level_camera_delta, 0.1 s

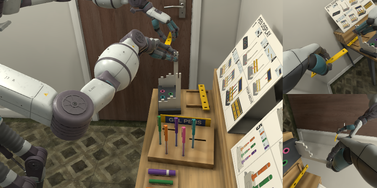R 112 585 1164, 85 52 1, -2 1 100, 1, tips 22 46 153, 30 68 154, 6 67 154. L 86 591 1410, 12 99 -4, -94 12 31, 21, tips 26 -67 146, 30 -109 154, 6 -107 155. Base. Camera 769, -3 56 83, 100 6 0

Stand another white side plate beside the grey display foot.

R500503500500500500499t502514495i499491497m500495498 L500500500500500500485t499488494i500507500m501507499 B500500500
